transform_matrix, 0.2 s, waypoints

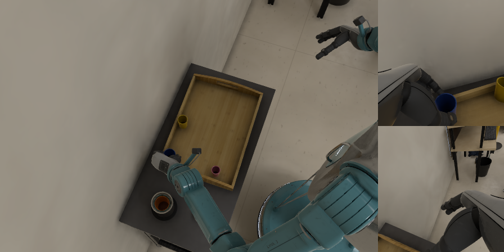R 411 -169 278, 43 66 -62, 52 -74 -42, 96, tips 15 -12 123, 21 106 124, 4 106 125. L 497 380 63, 32 -43 -85, -80 -60 0, 24, tips 15 -20 125, 15 -73 125, 6 -44 74. Base. Camera 91 559 1284, 34 -22 -92, -62 -78 -4
right matrix: 0.738 0.521 0.429 0.411 0.142 -0.741 0.657 -0.169 0.660 -0.424 -0.620 0.278; gripper: 0.096; thumb: 0.015 -0.012 0.123; index: 0.021 0.106 0.124; middle: 0.004 0.106 0.125
left matrix: 0.512 -0.798 0.320 0.497 -0.673 -0.603 -0.428 0.380 0.534 0.004 -0.845 0.063; gripper: 0.024; thumb: 0.015 -0.020 0.125; index: 0.015 -0.073 0.125; middle: 0.006 -0.044 0.074
base: 0.000 0.000 0.000

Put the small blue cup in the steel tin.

left matrix: 0.512 -0.797 0.320 0.497 -0.673 -0.603 -0.428 0.380 0.534 0.004 -0.845 0.063; gripper: 0.008; thumb: 0.015 -0.027 0.123; index: 0.016 -0.064 0.124; middle: 0.006 -0.044 0.071
